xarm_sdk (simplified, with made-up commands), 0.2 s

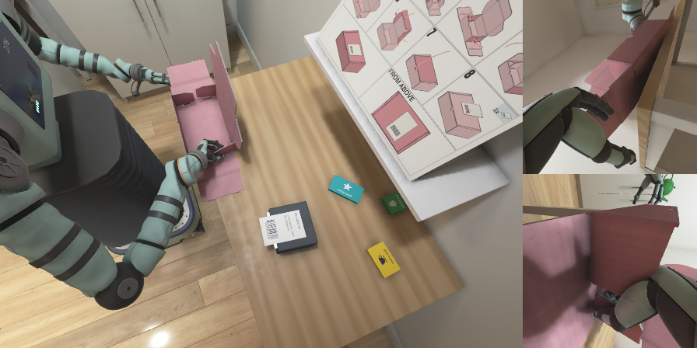R 443 -126 758, 73 -3 -69, 4 100 0, 0, tips 13 27 103, 17 37 103, 3 38 103. L 357 231 751, 87 -29 -40, -15 62 -77, 56, tips 13 -5 105, 17 -74 106, 4 -74 105. Base. Camera 418 -537 1506, 15 36 -92, 93 -36 1
right.set_servo_cartesian([442.8, -125.8, 758.4, 179.9, 46.7, 177.8])
right.set_gripper_position(0)
right.move_thumb(13.4, 27.2, 103.0)
right.move_index(16.8, 37.2, 103.0)
right.move_middle(3.5, 38.2, 103.1)
left.set_servo_cartesian([357.0, 231.3, 750.7, -117.5, 29.7, -122.9])
left.set_gripper_position(589)
left.move_thumb(12.7, -5.2, 105.2)
left.move_index(17.4, -73.8, 105.7)
left.move_middle(3.6, -73.5, 105.5)
base.move(0.0, 0.0, 0.0)

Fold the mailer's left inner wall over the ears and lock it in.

right.set_servo_cartesian([443.3, -126.1, 755.5, 180.1, 47.6, 177.8])
right.move_thumb(15.3, 47.3, 95.0)
right.move_index(16.2, 25.6, 96.5)
right.move_middle(4.1, 33.1, 100.1)
left.set_servo_cartesian([360.5, 218.2, 776.7, -115.2, 29.7, -126.8])
left.set_gripper_position(591)
left.move_thumb(12.7, -5.2, 104.2)
left.move_index(17.3, -74.0, 105.7)
left.move_middle(3.4, -74.0, 105.5)
base.move(0.3, 0.1, 0.0)
